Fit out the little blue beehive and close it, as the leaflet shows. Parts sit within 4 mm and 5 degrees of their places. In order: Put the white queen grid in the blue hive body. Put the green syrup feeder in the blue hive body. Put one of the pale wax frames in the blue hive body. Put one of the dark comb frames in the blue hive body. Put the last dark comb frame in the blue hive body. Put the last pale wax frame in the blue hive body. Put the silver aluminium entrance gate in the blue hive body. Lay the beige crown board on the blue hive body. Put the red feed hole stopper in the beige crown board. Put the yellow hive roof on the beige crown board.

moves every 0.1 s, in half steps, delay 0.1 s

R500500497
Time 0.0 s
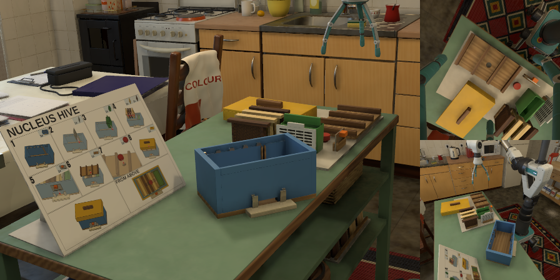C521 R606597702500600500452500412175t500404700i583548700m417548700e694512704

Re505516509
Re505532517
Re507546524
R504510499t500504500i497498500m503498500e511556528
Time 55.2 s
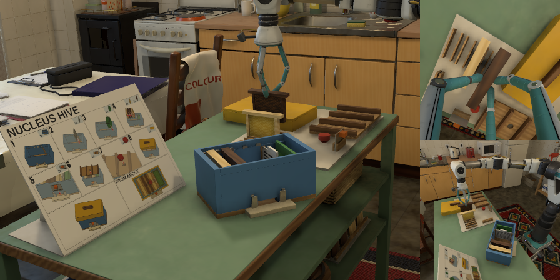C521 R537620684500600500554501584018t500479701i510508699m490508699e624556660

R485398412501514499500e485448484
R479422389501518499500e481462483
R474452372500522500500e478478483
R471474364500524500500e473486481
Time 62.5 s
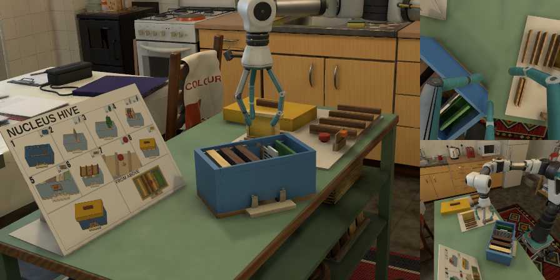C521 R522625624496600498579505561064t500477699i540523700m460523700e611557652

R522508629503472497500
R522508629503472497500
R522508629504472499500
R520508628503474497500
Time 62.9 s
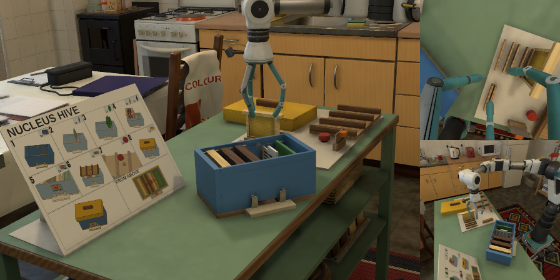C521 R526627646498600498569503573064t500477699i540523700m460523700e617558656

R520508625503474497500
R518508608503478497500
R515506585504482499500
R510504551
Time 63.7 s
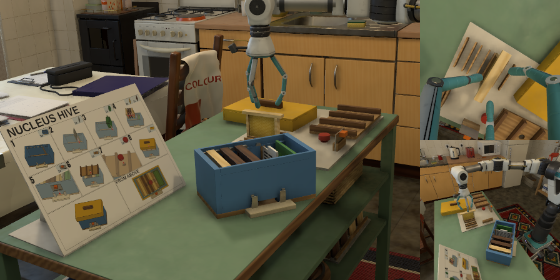C521 R530628674500600500553500585064t500477699i540523700m460523700e619558657

hold
hold
R501500496
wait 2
R501500496
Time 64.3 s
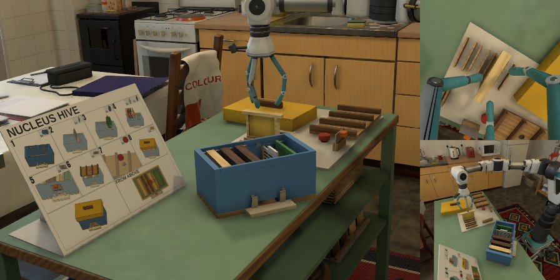C521 R530628674500600500553500585064t500477699i540523700m460523700e619558657

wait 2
R503510494
R503524494
R503536494
R503540497
R503534497
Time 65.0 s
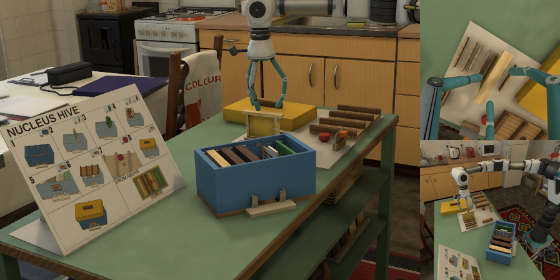C521 R530631674500600500553500585064t500477699i540523700m460523700e619560657

R503524497
R501514496
R500508497
hold
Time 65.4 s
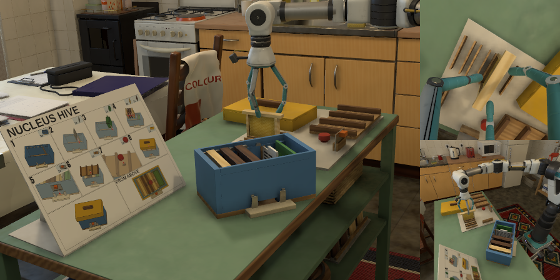C521 R531636674500600500553500585064t500477699i540523700m460523700e619562658

hold
hold
Rt500512501i489493500m511494500
hold
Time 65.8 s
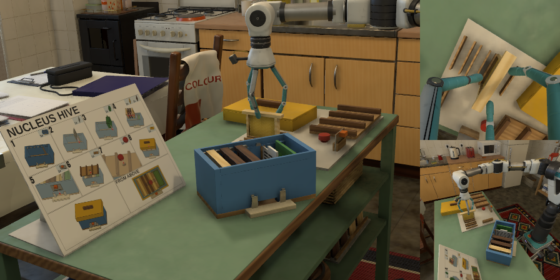C521 R530636674500600500553500585063t500478699i540523700m460523700e619562657

Rt500510500
Rt500507498i495497499m504497499
Rt500511497i493496499m505495499
Rt500514496i492494498m507492499
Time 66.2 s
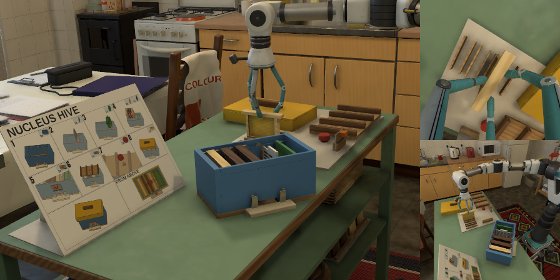C521 R530636674500600500553500585043t500488700i531519700m469519700e619562657

Rt500516495i491491498m508490498
Rt500517494i492488498m509487498
Rt500518493i492484497m510485497
hold
hold
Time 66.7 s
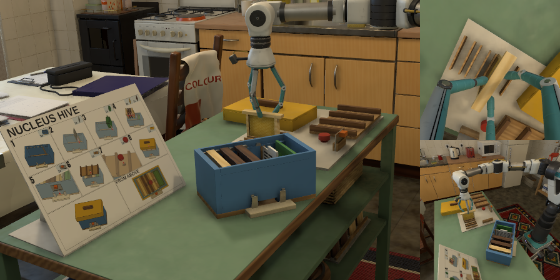C521 R530636674500600500553500585041t500490700i529519700m470519700e619562657

R501468496
R501434496
R500398489500502500500
R500382477500504500500
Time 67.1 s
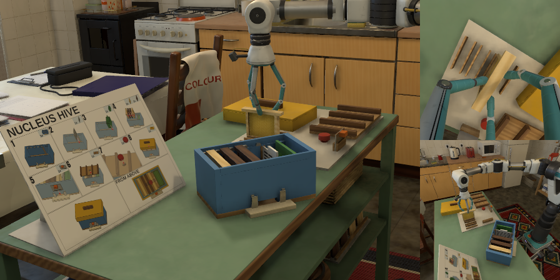C521 R530633674500600500553500585041t500489700i529519700m471519700e619560658

R497384450500508500500e493440490
R494398425500514500500
R492424397501520499500
R491450378501524499500
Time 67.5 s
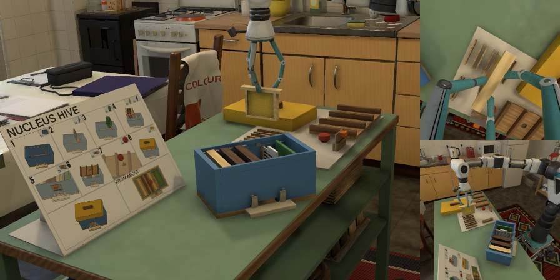C521 R530614668499600500557501582041t500489700i529519700m471519700e619551657

R490470368500528500500
R488480364500528500500
R488484364499528499500
R488486361499528499500
